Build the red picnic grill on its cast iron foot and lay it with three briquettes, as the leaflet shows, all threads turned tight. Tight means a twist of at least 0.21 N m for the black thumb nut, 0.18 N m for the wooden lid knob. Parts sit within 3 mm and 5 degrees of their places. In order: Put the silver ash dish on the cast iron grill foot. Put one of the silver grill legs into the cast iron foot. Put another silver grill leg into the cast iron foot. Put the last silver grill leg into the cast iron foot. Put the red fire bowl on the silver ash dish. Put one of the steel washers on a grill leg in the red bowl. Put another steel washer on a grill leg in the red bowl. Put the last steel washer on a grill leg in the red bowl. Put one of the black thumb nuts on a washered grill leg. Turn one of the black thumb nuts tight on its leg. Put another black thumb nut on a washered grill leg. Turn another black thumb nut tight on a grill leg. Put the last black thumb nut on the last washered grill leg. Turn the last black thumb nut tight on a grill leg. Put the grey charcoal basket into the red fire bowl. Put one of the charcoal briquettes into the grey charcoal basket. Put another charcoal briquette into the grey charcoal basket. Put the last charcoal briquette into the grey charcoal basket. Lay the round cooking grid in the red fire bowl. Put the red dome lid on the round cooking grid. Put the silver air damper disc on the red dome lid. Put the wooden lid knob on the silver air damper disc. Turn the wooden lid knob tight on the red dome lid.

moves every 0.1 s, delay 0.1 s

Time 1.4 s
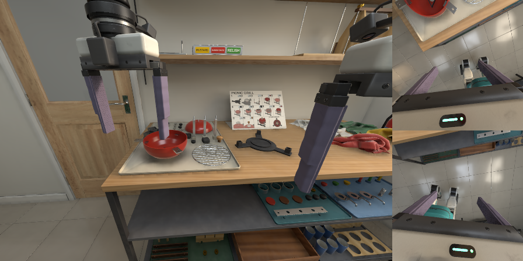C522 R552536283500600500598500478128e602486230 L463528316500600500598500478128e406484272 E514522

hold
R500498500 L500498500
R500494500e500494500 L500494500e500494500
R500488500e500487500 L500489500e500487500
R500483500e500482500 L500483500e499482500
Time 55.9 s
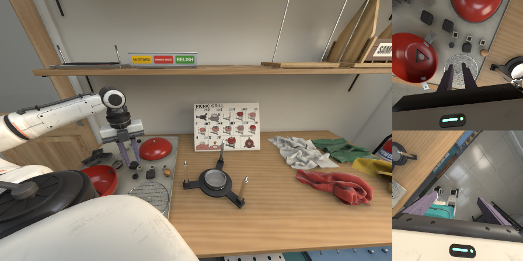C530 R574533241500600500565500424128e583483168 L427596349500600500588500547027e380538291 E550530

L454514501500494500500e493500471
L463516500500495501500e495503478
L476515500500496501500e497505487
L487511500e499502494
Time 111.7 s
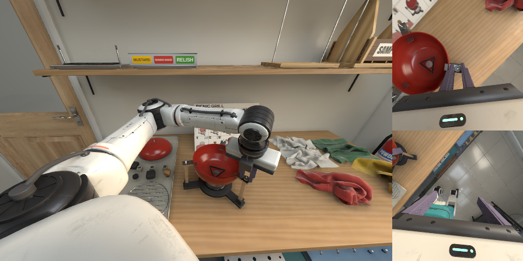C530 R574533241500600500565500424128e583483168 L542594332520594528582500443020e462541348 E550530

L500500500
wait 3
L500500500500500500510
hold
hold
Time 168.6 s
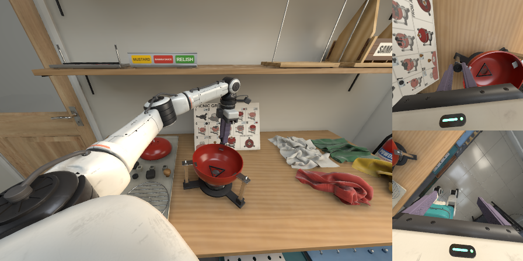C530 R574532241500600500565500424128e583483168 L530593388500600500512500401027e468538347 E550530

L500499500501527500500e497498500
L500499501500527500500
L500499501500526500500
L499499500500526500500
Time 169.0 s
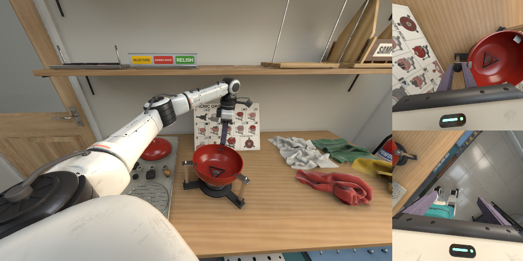C530 R574533241500600500565500424128e584484168 L530593388500600500470500404027e468539347 E550530

L499499500500527500500
L500499501500526500500
L500499500500520500500
L500500500501512500490
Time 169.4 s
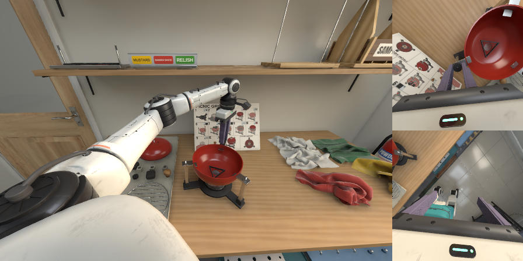C530 R574533241500600500565500424128e584483168 L530593388500600500436500423027e469539347 E550530

L500500500501509500500e497497500
L500500500500509500500
L500500500500509500500
L500500500500510500500
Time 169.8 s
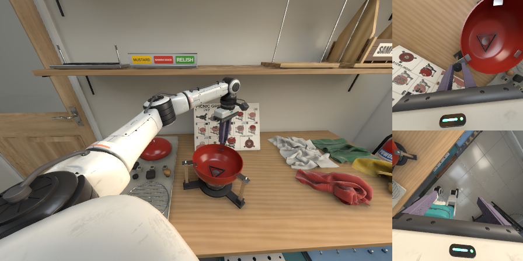C530 R574533241500600500565500424128e583483168 L530593388500600500426500433025e468538347 E550530

L500500500500517500500
L500500500500523500500
L500500500500519500500
L500500500500513500500
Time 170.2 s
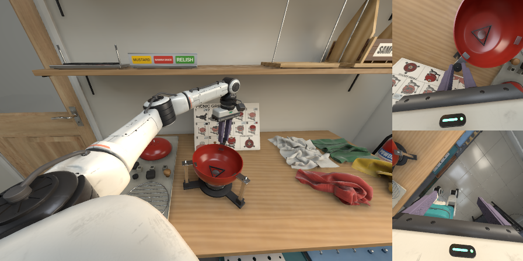C530 R574533241500600500565500424128e583483168 L530593388500600500411500455025e468538347 E550530

L500500500500500500500
hold
hold
hold
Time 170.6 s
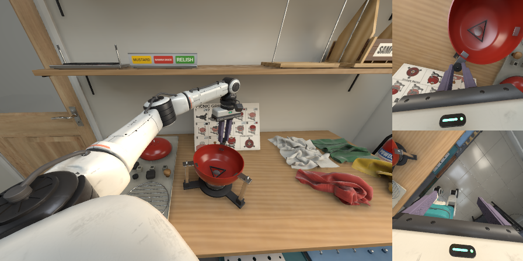C530 R574533241500600500565500424128e583483168 L530593388500600500410500457025e468538347 E550530

hold
L500500500500500500500
L500500500500504500500
L500500500500509500500
L500500500500511500500
L500500500500511500500
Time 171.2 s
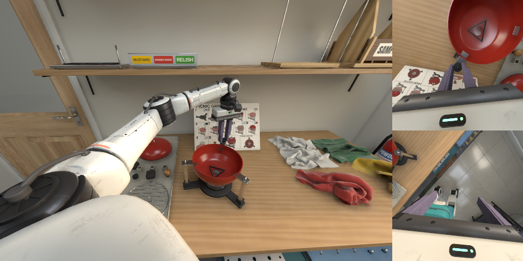C530 R574533241500600500565500424128e583483168 L530593388500600500407500464025e468538347 E550530

L500500500500508500500
hold
hold
L500500500500501500510
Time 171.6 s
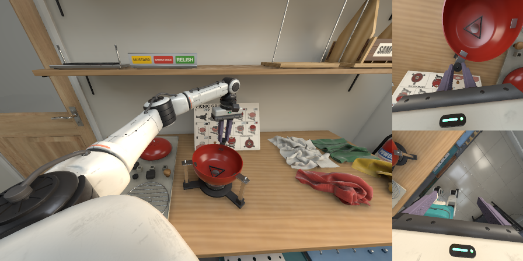C530 R574533241500600500565500424128e583483168 L530593388500600500404500472025e468538347 E550530

hold
hold
hold
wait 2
L500498500
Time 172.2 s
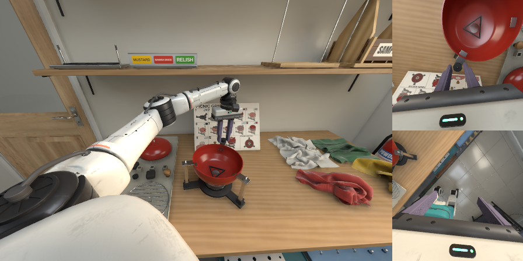C530 R574533241500600500565500424128e583483168 L530593388500600500404500473035e468538347 E550530

L500490500500498500500
L498480499500495500504
L491474497500484500500
L480475495500474500500
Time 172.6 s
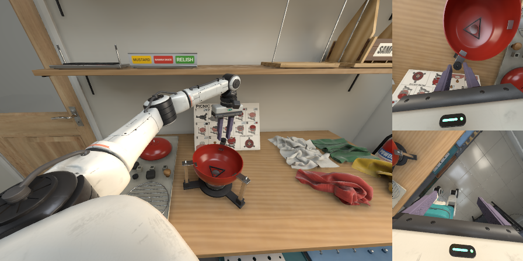C530 R574533241500600500565500424128e583483168 L529587388500600500406500466035e467535347 E550530

L467489493500471500500
L457505490499471500500e450505503
L453513489499471500500
L452514488499472500500
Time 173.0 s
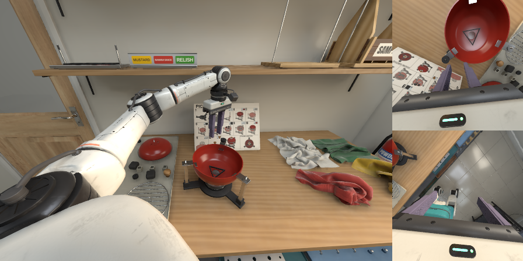C530 R574533241500600500565500424128e584483168 L513584384500600501430501429039e447537347 E550530

L452514488499472500500
L452514488499472500500
L451514489499472501500
L452514489499472501500
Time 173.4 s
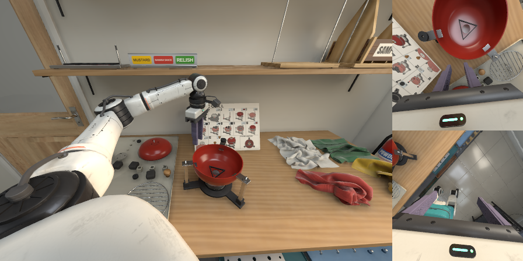C530 R574533241500600500565500424128e584484168 L492590378500600501467501406039e425541342 E550530

L453514488499473500500
L452514488499473500500
L452514489499472500500
L452514489499472500500
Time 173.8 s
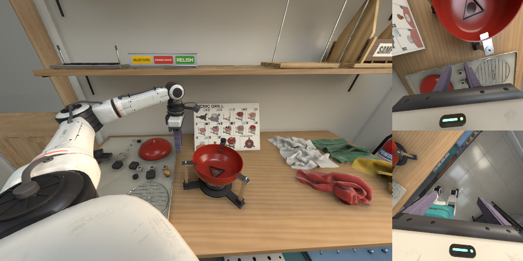C530 R574533241500600500565500424128e584484168 L470597373500600501509501400039e406541331 E550530

L452513488500473500500e465500470
L452513488500473501500e469501468
L453513489499472500500e472501467
L453514489499472500500
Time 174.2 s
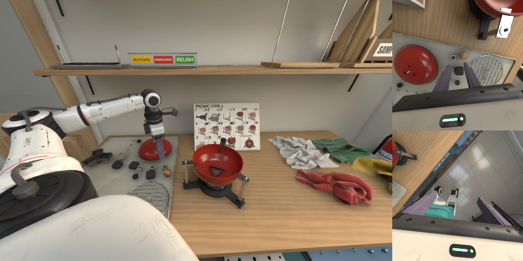C530 R574533241500600500565500424128e584483168 L449603368500600501550501413039e391541316 E550530

L453515489500472500500
L454517489500472501500
L461524491500473501500
L470530493500474500500
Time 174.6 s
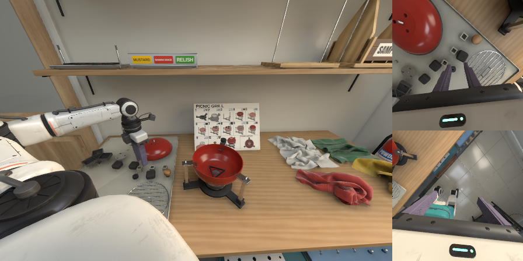C530 R574533241500600500565500424128e584483168 L429610363500600500582500443039e383539301 E550530

L481526496500480500500e495503489
L490519498500487500500
L496510499500494500500
hold
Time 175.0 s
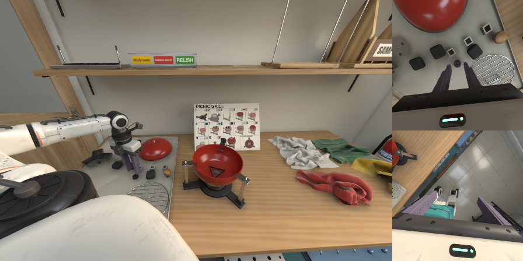C530 R574533241500600500565500424128e584484168 L421621361500600500595500467039e382540298 E550530

hold
hold
L501509500
L501519500
L500520500
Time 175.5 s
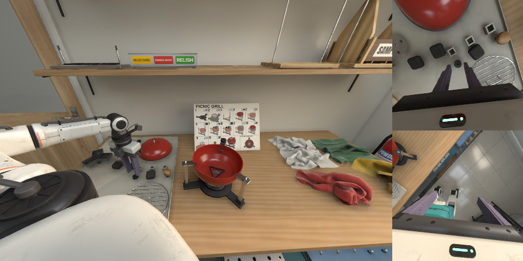C530 R574533241500600500565500424128e584484168 L421624360500600500594500467039e382540299 E550530

L500517500
L500510500
hold
hold
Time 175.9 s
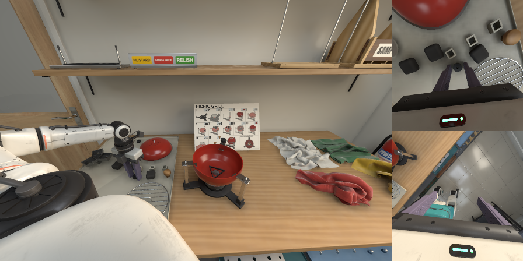C530 R574533241500600500565500424128e584484168 L421630360500600500594500467039e383540300 E550530

L500499500500500500474
hold
hold
hold
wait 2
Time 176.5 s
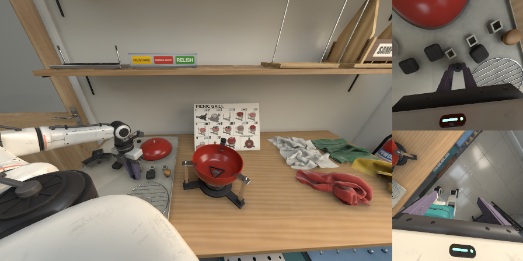C530 R574533241500600500565500424128e584484168 L421630360500600500594500467027e383540300 E550530

L500499500
L500490500
L501478500500499500500
L506466498500498500500e499500496
L512459494500496500500e498501495
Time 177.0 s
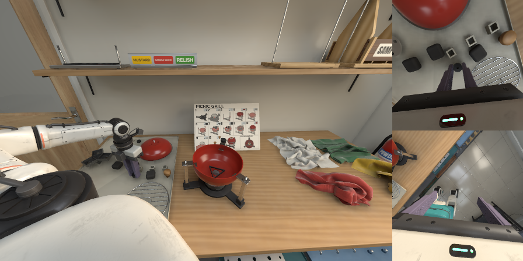C530 R574533241500600500565500424128e583484168 L422623360500600500595500468027e382539298 E550530

L522461489499495500500
L533468485499495500500
L541478481499496501500
L545484479500496500500
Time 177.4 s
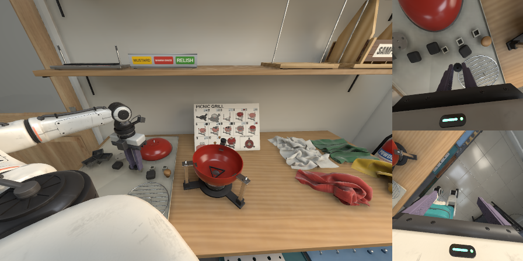C530 R574533241500600500565500424128e584484168 L434607355500600500597501475027e383539301 E550530

L546486479500496499500e511505522
L545486479499496499500
L546486481499496499500
L547486482499496500500
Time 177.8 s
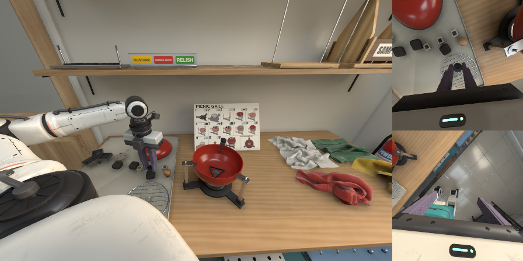C530 R574533241500600500565500424128e584483168 L454600346500600500598501481027e390540313 E550530

L547486483500496500500
L548486485500496499500
L548486487499495499500
L548486490499495499500
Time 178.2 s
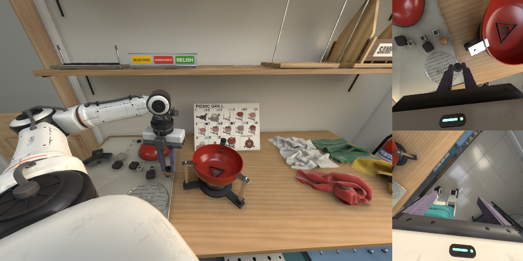C530 R574533241500600500565500424128e584483168 L475594339499600500599501487027e405540330 E550530

L549486492500496499500
L550486494500496500500
L550486496500496500500e555496523
L550486498500496499500e552494517
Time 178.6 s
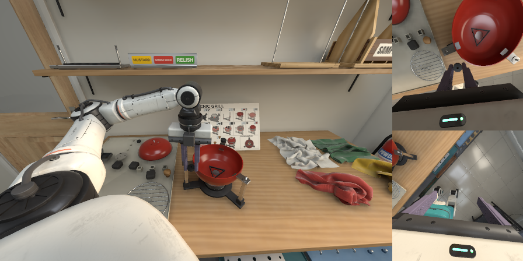C530 R574533241500600500565500424128e583483168 L500587336499600499600501495027e429540344 E550530

L550486499501496499500e552493512
L550487499500496499500e551490507
L550487499500496499500e547485503
L549489499501496499500e543479499
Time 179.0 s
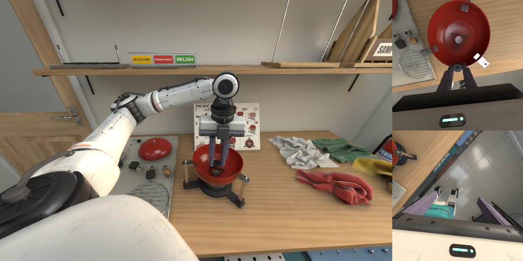C530 R574532241500600500565500424128e583483168 L520580336499600499600501501027e452534348 E550530

L545502498501496499500e537484497
L538516498500496499500e532496496
L525521499500496499500
L512519499
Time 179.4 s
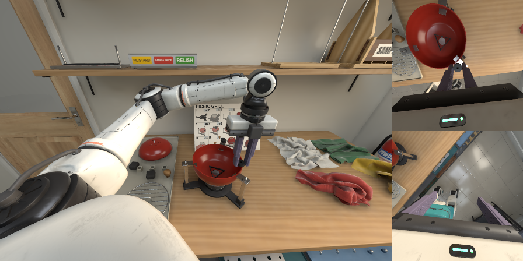C530 R574533241500600500565500424128e583483168 L538583335499600499600501507027e467531346 E550530

L504511499
hold
hold
hold
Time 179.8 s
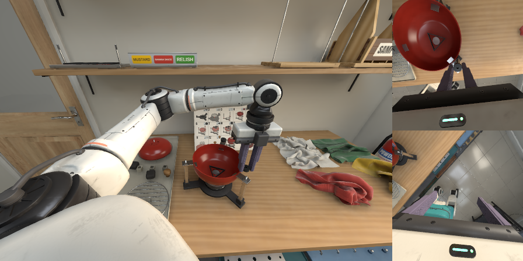C530 R574533241500600500565500424128e583483168 L540587335500600500600500508027e467533346 E550530

L499501499
L500501496
L500501495
L501501494
L501501494
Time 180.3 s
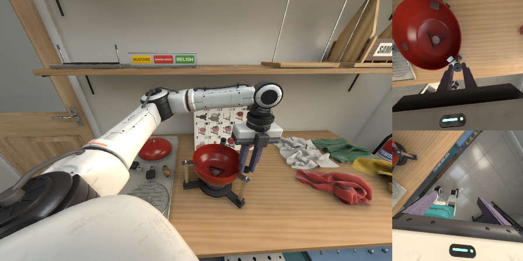C530 R574533241500600500565500424128e583483168 L540588333500600500600500508027e468533346 E550530

L500501495
L500501495
L500501494
L501503495
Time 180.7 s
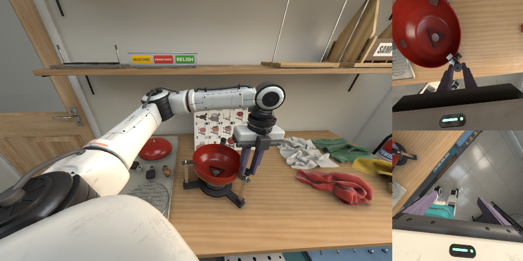C530 R574533241500600500565500424128e583483168 L540588331500600500600500508027e468533346 E550530

L501504498
L500505500
L500506501
L499507501
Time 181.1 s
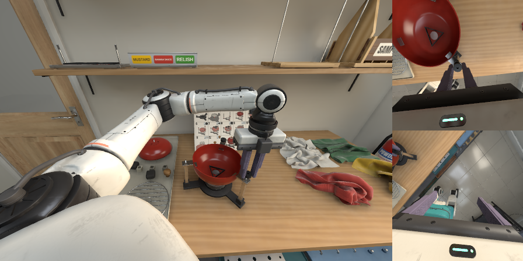C530 R574533241500600500565500424128e583483168 L541590330500600500600500508027e468534346 E550530

L500500500
hold
L500500501
hold
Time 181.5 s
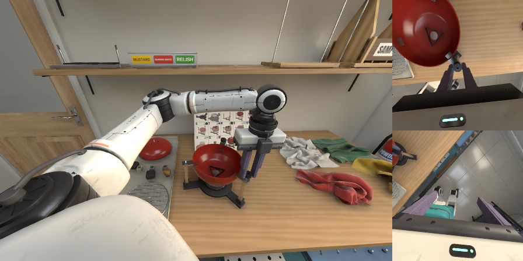C530 R574533241500600500565500424128e583483168 L541589330500600500600500508027e468534346 E550530

hold
hold
L500496504
L499493508
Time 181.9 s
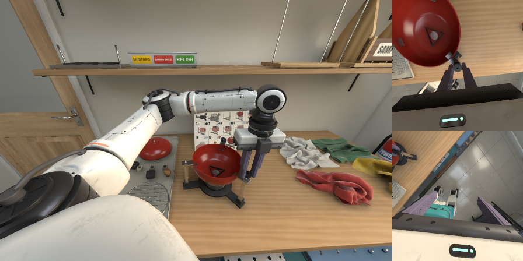C530 R574533241500600500565500424128e583483168 L541589330500600500600500508027e468533346 E550530

L499494510500500499500
L499498510
L499500507
L500500502501500500500
